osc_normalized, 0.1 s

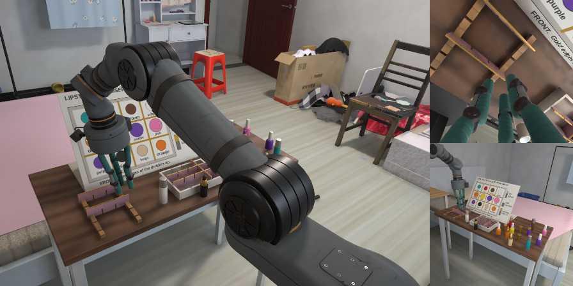R 690 46 833, -1 -16 -99, 100 -9 0, 24. Base. Camera -8 297 1375, 68 -55 -48, -60 -80 6

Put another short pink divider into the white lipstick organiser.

[0.001, 0.006, -0.026, -0.004, 0.005, 0.032, 0.62, 0.000, 0.000, 0.000]
